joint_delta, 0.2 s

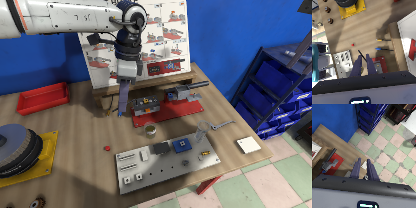R joints 123 59 -95 103 -83 108 -92, 452 -346 287, 19 -18 -97, -71 -70 0, 22. L joints 107 13 -112 75 -65 95 -25, 469 112 119, -21 21 -95, 97 18 -18, 17. Torso joints 336. Base. Head 0 48. Camera 148 0 483, 67 0 -74, 0 -100 0

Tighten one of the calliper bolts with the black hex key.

R500499500499500500500500 L500499503514462502387483 B500500500 E500500
